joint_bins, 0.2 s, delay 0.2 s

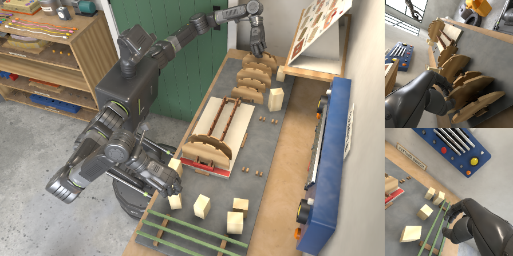R joints 146 78 -92 99 -88 93 -160, 455 -439 241, 3 0 -100, 100 0 3, 16, tips 15 32 124, 24 62 125, 7 62 125, -10 40 66, -21 39 60. L joints 112 73 -79 70 124 -89 -95, 531 464 124, 42 0 -91, 0 100 0, 13, tips 15 -33 124, 23 -61 125, 6 -61 125, -10 -41 65, -21 -39 59. Torso joints 159. Base. Camera 755 -819 1071, -30 58 -76, 92 37 -8

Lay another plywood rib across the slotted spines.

128 128 128 128 128 128 128 40 128 128 128 128 128 128 128 128 128 128 128 128 128 128 128 128 128 128 128 128 128 128 24 128 127 128 128 128 128 128 128 129 128 127 127 128 128 128 128 128 128 128
